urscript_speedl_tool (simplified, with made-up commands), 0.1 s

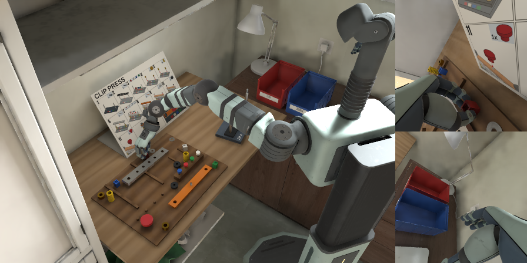R 671 773 1260, 0 100 0, -30 0 95, 81, tips 13 -10 103, 18 89 104, 3 90 105, -11 90 102. L -222 1059 988, 9 99 -7, 66 -1 75, 13, tips 13 -27 104, 20 -53 105, 5 -52 105, -8 -34 51. Base. Camera 1091, 0 69 73, 100 0 0

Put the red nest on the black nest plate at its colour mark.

right: speedl(in_tool([0.000, 0.000, 0.000, 0.00, 0.00, 0.00]), a=5)
right: rq_move(0)
right: set_thumb([0.000, 0.000, 0.000])
right: set_index([0.000, 0.000, 0.000])
right: set_middle([0.000, 0.000, 0.000])
right: set_ring([0.000, 0.000, 0.000])
left: speedl(in_tool([-0.006, 0.001, -0.040, 0.00, 0.00, 0.00]), a=5)
left: rq_move(254)
left: set_thumb([0.000, 0.000, 0.000])
left: set_index([0.000, 0.000, 0.000])
left: set_middle([0.000, 0.000, 0.000])
left: set_ring([0.000, 0.000, 0.000])
set_base([0.000, 0.000, 0.00])
